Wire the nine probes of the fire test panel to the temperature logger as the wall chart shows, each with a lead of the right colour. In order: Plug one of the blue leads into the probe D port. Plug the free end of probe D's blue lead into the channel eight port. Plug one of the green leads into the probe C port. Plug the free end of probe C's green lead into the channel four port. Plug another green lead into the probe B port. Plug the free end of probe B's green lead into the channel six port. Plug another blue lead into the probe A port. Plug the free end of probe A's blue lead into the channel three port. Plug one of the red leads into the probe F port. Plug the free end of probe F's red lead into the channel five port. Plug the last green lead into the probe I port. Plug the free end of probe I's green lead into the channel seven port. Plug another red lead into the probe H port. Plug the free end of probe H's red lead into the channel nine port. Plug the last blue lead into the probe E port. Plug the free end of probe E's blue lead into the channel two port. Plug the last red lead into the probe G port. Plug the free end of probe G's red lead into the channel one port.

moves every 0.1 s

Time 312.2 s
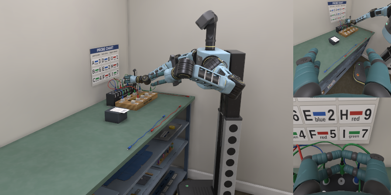C516 R449629830410505543543500590000t519495608i519506607m481510607r481490608e564585802 L523572571469541586594500534111t519566631i519434631m481434631r481566631e602578559

hold
hold
hold
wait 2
R501499499
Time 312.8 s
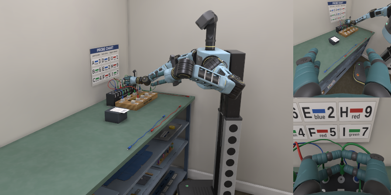C516 R449630830410505543543500590000t519495608i519506607m481510607r481490608e563586802 L523572571469541586594500534111t519566631i519434631m481434631r481566631e602578559

hold
hold
hold
R501500500
R501502499
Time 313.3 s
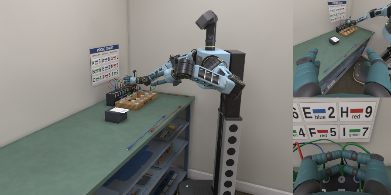C516 R449630830410505543543500590000t519495608i519506607m481510607r481490608e563586802 L523572571469541586594500534111t519566631i519434631m481434631r481566631e602578559

R501504498
R502506498
R502506499
R502507499
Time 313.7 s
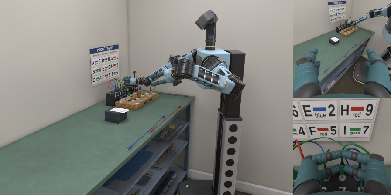C516 R449632829410505543543500590000t519495608i519505607m481510607r481490608e563587801 L523572571469541586594500534111t519566631i519434631m481434631r481566631e602578559

R501506500
R501507500
R501506501
R501507500
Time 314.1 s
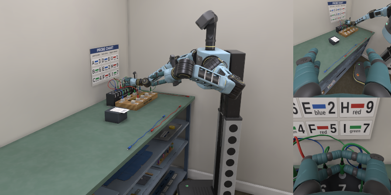C516 R449634829410505543543500590000t519495608i519505607m481510607r481490608e562588800 L523572571469540586594500534111t519566631i519434631m481434631r481566631e602578559

R501509500
R501510500
R501510501
R501510500
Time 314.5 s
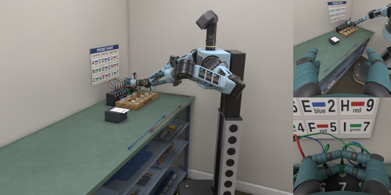C516 R450635829410505543543500590000t519495608i519505607m481510607r481490608e561589799 L523572571469540586594500534111t519566631i519434631m481434631r481566631e602578559

R501510501
R500508501
R500504501
R501500500
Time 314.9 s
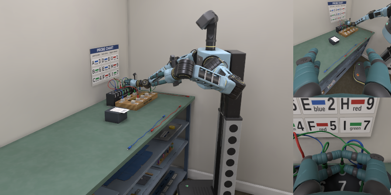C516 R450636829410505543543500590000t519495608i519505607m481510607r481490608e561589799 L523572571469540586594500534111t519566631i519434631m481434631r481566631e602578559

R500499501
R500498501
R501498501500500500500
hold
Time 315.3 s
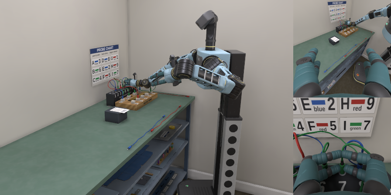C516 R449636829410506543543500590000t519495608i519505607m481510607r481490608e561589800 L523572571469541586594500534111t519566631i519434631m481434631r481566631e602578559

R501498500
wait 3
Rt500506494i500490491m500488491r500512490
Rt500498498i500500497m500497497r500503496
Rt500489501i500510501m500506501r500494500
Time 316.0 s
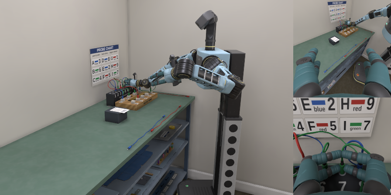C516 R449636829410505543543500590000t519494607i519506607m481511607r481489608e562589800 L523572571469541586594500534111t519566631i519434631m481434631r481566631e602578559

R501499500t500488502i500513502m500508502r500492501
Rt500488503i500514502m500509502r500492502
Rt500494501i500508501m500506501
Rt500498500i500503500m500502500r500498500
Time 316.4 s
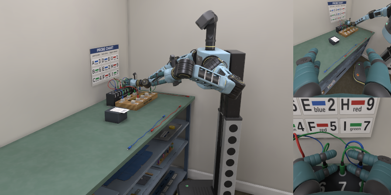C516 R449636829410505543543500590022t519481609i519519609m481519609r481482609e562589800 L523572571469540586594500534111t519566631i519434631m481434631r481566631e602578559

hold
R505498499i500499500
R511495496
R517491493
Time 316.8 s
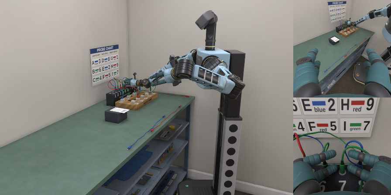C516 R451635829410506543543500590022t519481609i519519609m481519609r481481609e563588801 L523572571469541586594500534111t519566631i519434631m481434631r481566631e602578559

R521489490
R525483488
R528477486
R523471485497500502500
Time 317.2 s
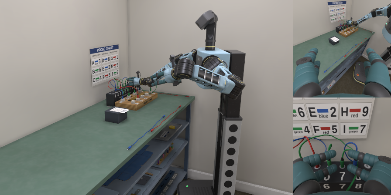C516 R458631825410506543543500590022t519481609i519519609m481519609r481481609e570583806 L523572571469540586594500534111t519566631i519434631m481434631r481566631e602578559

R513467485494500504500
R499467477485499508500
R489470464476499512500e496493500
R483476448468497516500
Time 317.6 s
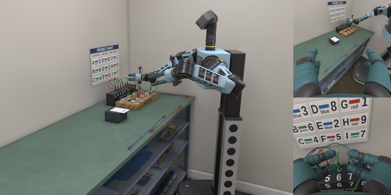C516 R460620818410506542543516589022t519481609i519519609m481519609r481481609e575579809 L523572571469540586594500534111t519566631i519434631m481434631r481566631e602578559

R481480436463496518500
R483484429461496518500
R486486425460495517500
R491487424459495516500
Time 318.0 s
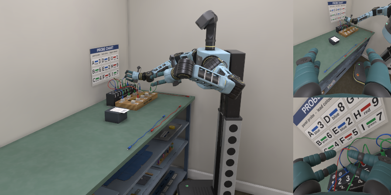C516 R454614795407505536531561573022t519481609i519519609m481519609r481481609e569581806 L523572571469541586594500534111t519566631i519434631m481434631r481566631e602578559

R495487424457495516500
R499486426456497516500e478513484
R503487429454498515500e478513483
R507486436453499514500
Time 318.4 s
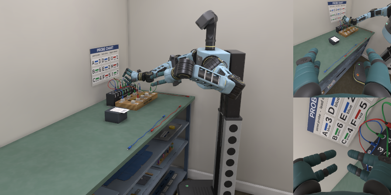C516 R453610769405505530515593533022t519481609i519519609m481519609r481481609e561586801 L523572571469541586594500534111t519566631i519434631m481434631r481566631e602578559

R510487443452500513500
R513487452452502512500
R515488460452504511500
R516490471452507509500
